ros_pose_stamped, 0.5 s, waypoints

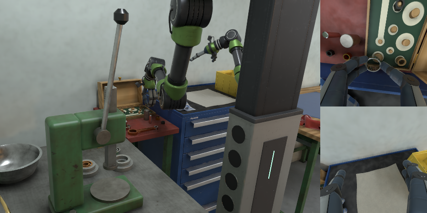R 627 -299 1192, 76 -9 -64, -12 -99 0, 126, tips 0 -75 146, 12 74 147, -12 74 147. L 594 78 967, -4 0 -100, 100 3 -4, 26, tips 0 23 145, 12 -20 146, -12 -21 146. Base. Camera -764 840 1489, 80 -50 -33, -51 -86 6
right_pose: {position: {x: 0.6273, y: -0.2994, z: 1.1919}, orientation: {x: 0.905, y: -0.053, z: 0.422, w: 0.026}}
right_gripper: {position: 0.1261}
right_thumb: {thumb_x: 0.0000, thumb_y: -0.0749, thumb_z: 0.1456}
right_index: {index_x: 0.0115, index_y: 0.0737, index_z: 0.1467}
right_middle: {middle_x: -0.0115, middle_y: 0.0737, middle_z: 0.1467}
left_pose: {position: {x: 0.5941, y: 0.0777, z: 0.9671}, orientation: {x: -0.696, y: -0.718, z: 0.016, w: 0.015}}
left_gripper: {position: 0.0261}
left_thumb: {thumb_x: 0.0000, thumb_y: 0.0227, thumb_z: 0.1446}
left_index: {index_x: 0.0115, index_y: -0.0203, index_z: 0.1464}
left_middle: {middle_x: -0.0115, middle_y: -0.0208, middle_z: 0.1465}
base: {forward: 0.0000, left: 0.0000, turn_left: 0.000}

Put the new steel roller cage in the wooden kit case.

right_pose: {position: {x: 0.6272, y: -0.2993, z: 1.1919}, orientation: {x: 0.905, y: -0.053, z: 0.422, w: 0.026}}
right_index: {index_x: 0.0115, index_y: 0.0736, index_z: 0.1468}
right_middle: {middle_x: -0.0115, middle_y: 0.0736, middle_z: 0.1468}
left_pose: {position: {x: 0.6065, y: 0.0778, z: 0.9432}, orientation: {x: -0.704, y: -0.710, z: 0.015, w: 0.014}}
left_gripper: {position: 0.0113}
left_thumb: {thumb_x: 0.0000, thumb_y: 0.0131, thumb_z: 0.1414}
left_index: {index_x: 0.0115, index_y: -0.0122, index_z: 0.1438}
left_middle: {middle_x: -0.0115, middle_y: -0.0128, middle_z: 0.1439}
